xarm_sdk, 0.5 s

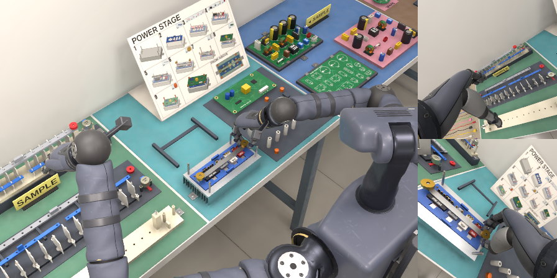R 535 -115 77, 0 0 -100, 98 20 0, 17, tips 15 31 124, 23 62 125, 6 63 125, -9 40 62, -21 40 55. L 540 420 353, 0 0 -100, -99 -17 0, 96, tips 15 12 123, 21 -106 124, 4 -106 125, -13 -107 122, -28 -104 102. Base. Camera -208 688 1333, 49 -44 -75, -65 -76 1
right.set_servo_cartesian([534.5, -114.8, 77.0, -179.8, 0.0, 101.7])
right.set_gripper_position(149)
right.move_thumb(14.8, 30.5, 124.0)
right.move_index(23.3, 62.1, 124.9)
right.move_middle(5.6, 62.7, 125.4)
right.move_ring(-9.5, 40.4, 61.6)
right.move_little(-20.6, 39.6, 55.4)
left.set_servo_cartesian([539.7, 420.1, 353.3, -180.0, 0.1, -80.4])
left.set_gripper_position(850)
left.move_thumb(15.1, 12.0, 123.1)
left.move_index(21.1, -105.7, 124.2)
left.move_middle(4.0, -106.2, 125.3)
left.move_ring(-12.5, -106.9, 121.5)
left.move_little(-28.1, -104.4, 102.2)
base.move(0.0, 0.0, 0.0)

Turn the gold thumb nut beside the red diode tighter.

right.set_servo_cartesian([534.7, -115.2, 76.8, -179.9, -0.2, 85.5])
right.set_gripper_position(12)
right.move_thumb(19.4, 62.8, 109.9)
right.move_index(20.9, 47.6, 119.9)
right.move_middle(4.7, 44.4, 116.6)
right.move_ring(-10.4, 41.3, 57.1)
right.move_little(-20.9, 40.2, 52.3)
left.set_servo_cartesian([539.6, 420.3, 352.9, -180.0, 0.1, -80.4])
base.move(0.1, 0.0, 0.0)
